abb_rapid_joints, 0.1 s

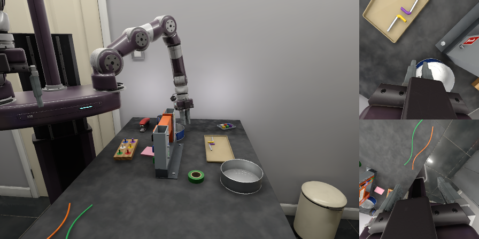R joints -16 -3 12 120 0 50 16, 331 -111 369, 0 0 -100, 0 -100 0, 94. L joints 95 58 0 110 -136 -19 36, 76 567 93, 22 -1 -97, -11 -99 -2, 18. Torso joints 807. Base. Camera 927 -55 501, -77 53 -35, 57 82 -1
T_ROB_R: MoveAbsJ [-15.6,-3.0,12.4,120.5,0.1,50.1,15.6], vmax, fine, tool0;
T_ROB_R: g_MoveTo 94.0;
T_ROB_L: MoveAbsJ [95.1,58.2,-0.4,110.0,-136.1,-18.7,35.8], vmax, fine, tool0;
T_ROB_L: g_MoveTo 18.0;
Set_torso [806.8];
Set_base [0.0,0.0,0.0];

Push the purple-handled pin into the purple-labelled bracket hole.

T_ROB_R: MoveAbsJ [-15.7,-2.9,12.4,120.4,0.0,50.2,15.7], vmax, fine, tool0;
T_ROB_L: MoveAbsJ [86.5,62.7,-2.7,103.7,-142.7,-22.2,42.8], vmax, fine, tool0;
Set_base [-0.1,0.1,0.0];
